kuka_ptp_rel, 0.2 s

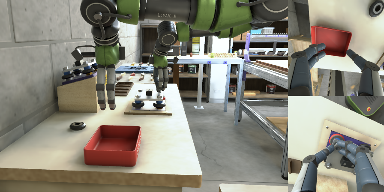R joints -22 17 68 -38 -72 -104, 581 -92 72, -1 0 -100, -69 73 1, 6, tips 0 -11 144, 12 12 146, -12 13 145. L joints 25 18 76 40 -96 90, 559 367 131, 0 0 -100, 37 -93 0, 54, tips 0 36 145, 12 -35 146, -12 -35 146. Torso joints 829. Base. Camera 247 897 291, 37 -90 -24, -93 -38 0

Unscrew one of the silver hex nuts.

R: PTP_REL {A1 2.09, A2 -2.95, A3 4.09, A4 10.59, A5 11.13, A6 -24.18}
R: GRIP(0.0)
R: SET_index({index_x 0.0, index_y -0.9, index_z 0.0})
R: SET_middle({middle_x 0.0, middle_y -0.9, middle_z 0.0})
L: PTP_REL {A1 -0.02, A2 0.05, A3 -0.10, A4 -0.01, A5 0.03, A6 0.00}
L: GRIP(54.0)
